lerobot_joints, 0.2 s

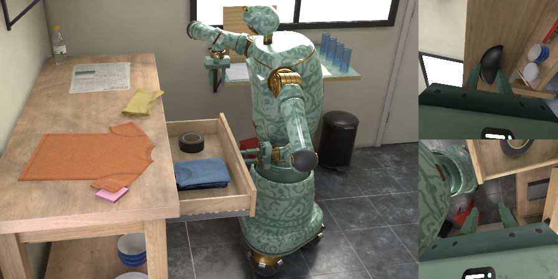R joints 115 32 -76 137 -110 118 -23, 326 -102 968, 0 0 -100, 100 1 0, 45. L joints 16 61 -101 129 -54 -122 63, 276 246 769, 100 0 0, 0 0 -100, 33. Torso joints 201. Base. Camera 678 1769 1737, -15 -86 -49, -99 16 1
{"right_j1.pos": 115.2, "right_j2.pos": 31.9, "right_j3.pos": -76.3, "right_j4.pos": 137.2, "right_j5.pos": -109.8, "right_j6.pos": 118.4, "right_j7.pos": -22.9, "right_grip.pos": 41, "left_j1.pos": 16.5, "left_j2.pos": 60.7, "left_j3.pos": -101.2, "left_j4.pos": 129.0, "left_j5.pos": -53.7, "left_j6.pos": -121.7, "left_j7.pos": 63.2, "left_grip.pos": 30, "t1.pos": 201.3, "forward.pos": 0.0, "left.pos": 0.0, "turn_left.pos": 0.0}

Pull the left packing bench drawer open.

{"right_j1.pos": 115.2, "right_j2.pos": 31.9, "right_j3.pos": -76.3, "right_j4.pos": 137.3, "right_j5.pos": -109.8, "right_j6.pos": 118.4, "right_j7.pos": -22.9, "right_grip.pos": 41, "left_j1.pos": 15.8, "left_j2.pos": 60.8, "left_j3.pos": -101.7, "left_j4.pos": 129.2, "left_j5.pos": -54.1, "left_j6.pos": -122.2, "left_j7.pos": 62.4, "left_grip.pos": 21, "t1.pos": 201.4, "forward.pos": -0.2, "left.pos": 0.0, "turn_left.pos": 0.0}
